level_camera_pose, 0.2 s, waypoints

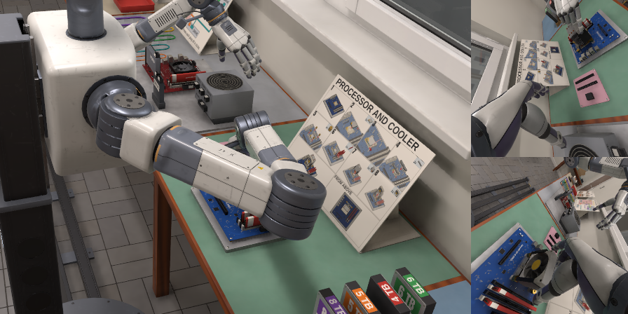R 104 873 1235, 32 94 13, -41 1 91, 72, tips 15 -12 123, 15 106 124, 6 44 74, -10 41 66, -21 40 59. L 66 765 1591, 25 94 23, -69 0 73, 96, tips 15 12 123, 21 -106 124, 4 -107 125, -12 -107 122, -27 -103 103. Camera 1008, 5 56 83, 100 -8 0
R526718559532594513459501591072t500500500i500500500m500500500r500500500l500500500 L517691648525594523431500573096t500500500i500500500m500500500r500500500l500500500

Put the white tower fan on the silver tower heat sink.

R526712559532594513459501591071t500499500i501500500m500500499r500500499l501500499 Lt500501500l499498499
